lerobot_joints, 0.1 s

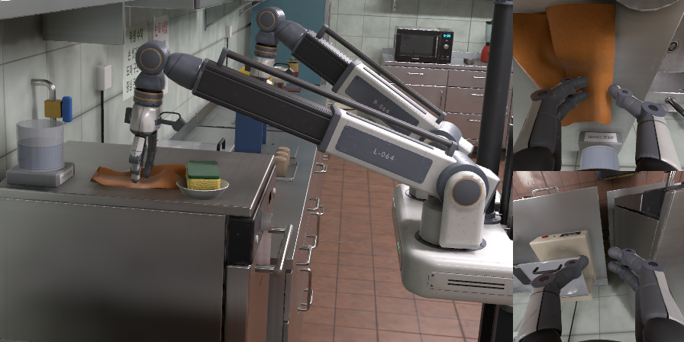R joints 12 122 119 1 -115 -97, 530 -265 1253, 12 -1 -99, 8 100 0, 28, tips 0 -23 146, 12 22 147, -12 22 147. L joints 6 110 257 1 -103 -96, 713 236 1198, 11 0 -99, 0 100 0, 28, tips 0 23 145, 12 -22 146, -12 -22 146. Torso joints 704. Camera 293 1806 1632, 11 -96 -25, -99 -12 4
{"right_j1.pos": 11.8, "right_j2.pos": 121.6, "right_j3.pos": 118.5, "right_j4.pos": 1.2, "right_j5.pos": -114.7, "right_j6.pos": -96.6, "right_grip.pos": 22, "right_thumb_x.pos": 0.0, "right_thumb_y.pos": -23.1, "right_thumb_z.pos": 145.5, "right_index_x.pos": 11.5, "right_index_y.pos": 21.7, "right_index_z.pos": 146.6, "right_middle_x.pos": -11.5, "right_middle_y.pos": 21.6, "right_middle_z.pos": 146.9, "left_j1.pos": 5.9, "left_j2.pos": 109.7, "left_j3.pos": 256.6, "left_j4.pos": 0.6, "left_j5.pos": -103.2, "left_j6.pos": -95.6, "left_grip.pos": 22, "left_thumb_x.pos": 0.0, "left_thumb_y.pos": 23.0, "left_thumb_z.pos": 145.2, "left_index_x.pos": 11.5, "left_index_y.pos": -22.5, "left_index_z.pos": 146.1, "left_middle_x.pos": -11.5, "left_middle_y.pos": -21.8, "left_middle_z.pos": 146.4, "t1.pos": 704.1}

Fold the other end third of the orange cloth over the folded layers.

{"right_j1.pos": 11.8, "right_j2.pos": 121.6, "right_j3.pos": 118.5, "right_j4.pos": 1.2, "right_j5.pos": -114.7, "right_j6.pos": -96.6, "right_grip.pos": 22, "right_thumb_x.pos": 0.0, "right_thumb_y.pos": -23.8, "right_thumb_z.pos": 145.8, "right_index_x.pos": 11.5, "right_index_y.pos": 21.4, "right_index_z.pos": 146.5, "right_middle_x.pos": -11.5, "right_middle_y.pos": 21.8, "right_middle_z.pos": 146.6, "left_j1.pos": 4.9, "left_j2.pos": 109.7, "left_j3.pos": 255.9, "left_j4.pos": 0.5, "left_j5.pos": -103.2, "left_j6.pos": -94.6, "left_grip.pos": 23, "left_thumb_x.pos": 0.0, "left_thumb_y.pos": 23.0, "left_thumb_z.pos": 145.3, "left_index_x.pos": 11.5, "left_index_y.pos": -23.3, "left_index_z.pos": 146.6, "left_middle_x.pos": -11.5, "left_middle_y.pos": -21.7, "left_middle_z.pos": 146.5, "t1.pos": 704.1}
